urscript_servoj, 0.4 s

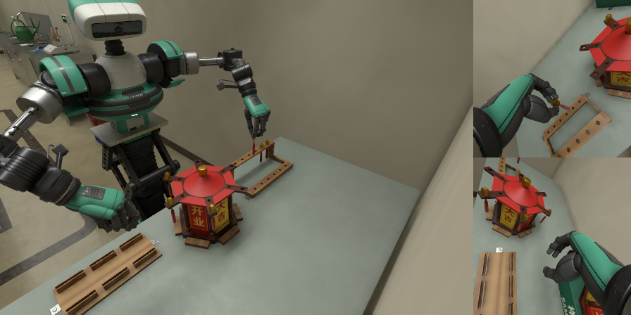R joints 58 56 -38 78 93 -81 -43, 543 -322 237, -1 2 -100, 56 83 1, 28, tips 15 25 124, 24 68 125, 6 68 125, -10 40 66, -21 40 60. L joints 87 68 -81 114 70 -63 35, 503 224 250, 0 0 -100, -97 26 0, 12, tips 14 -34 124, 24 -61 125, 6 -60 124, -10 -42 56, -22 -42 51. Torso joints 353. Base. Camera 1020 -428 689, -57 61 -55, 74 68 -1
servoj([1.0121, 0.9692, -0.6653, 1.3671, 1.6223, -1.4079, -0.7491]) # right
rq_move(180) # right
set_thumb([0.015, 0.025, 0.124]) # right
set_index([0.024, 0.068, 0.125]) # right
set_middle([0.006, 0.068, 0.125]) # right
set_ring([-0.010, 0.040, 0.066]) # right
set_little([-0.021, 0.040, 0.060]) # right
servoj([1.5144, 1.1806, -1.4123, 1.9833, 1.2217, -1.1074, 0.6096]) # left
rq_move(223) # left
set_thumb([0.014, -0.034, 0.124]) # left
set_index([0.024, -0.061, 0.125]) # left
set_middle([0.006, -0.060, 0.124]) # left
set_ring([-0.010, -0.042, 0.056]) # left
set_little([-0.022, -0.042, 0.051]) # left
set_torso([0.353])
set_base([0.000, 0.000, 0.0000])

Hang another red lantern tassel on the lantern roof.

servoj([1.0215, 0.9727, -0.6613, 1.3730, 1.6249, -1.4172, -0.7420]) # right
servoj([1.5941, 0.8572, -1.4397, 1.7608, 1.1866, -1.1712, 0.7036]) # left
rq_move(255) # left
set_thumb([0.016, -0.044, 0.121]) # left
set_index([0.022, -0.054, 0.123]) # left
set_middle([0.006, -0.057, 0.123]) # left
set_ring([-0.010, -0.043, 0.056]) # left
set_torso([0.348])
set_base([0.000, 0.000, -0.0001])
